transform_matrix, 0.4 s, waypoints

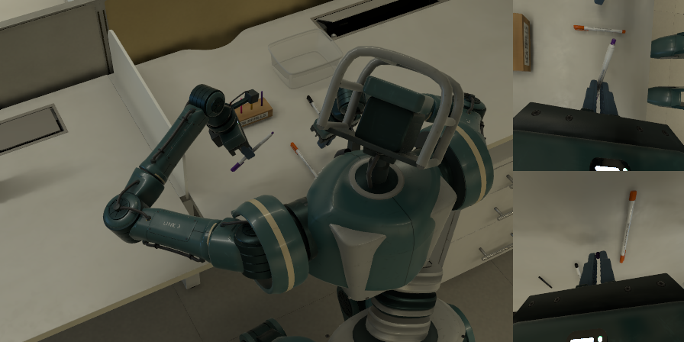R 408 -148 44, 31 6 -95, -12 99 2, 8. L 414 64 112, -9 -42 -90, -98 19 1, 8. Base. Camera -682 635 1466, 58 -31 -76, -47 -88 0
right matrix: -0.942 -0.123 0.312 0.408 -0.109 0.992 0.061 -0.148 -0.317 0.023 -0.948 0.044; gripper: 0.008
left matrix: -0.163 -0.982 -0.090 0.414 -0.886 0.186 -0.425 0.064 0.434 0.010 -0.901 0.112; gripper: 0.008
base: 0.000 0.000 0.000

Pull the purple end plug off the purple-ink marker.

right matrix: -0.943 -0.123 0.310 0.408 -0.111 0.992 0.056 -0.151 -0.315 0.019 -0.949 0.023; gripper: 0.000
left matrix: -0.168 -0.982 -0.089 0.413 -0.886 0.190 -0.423 0.064 0.432 0.008 -0.902 0.111; gripper: 0.000
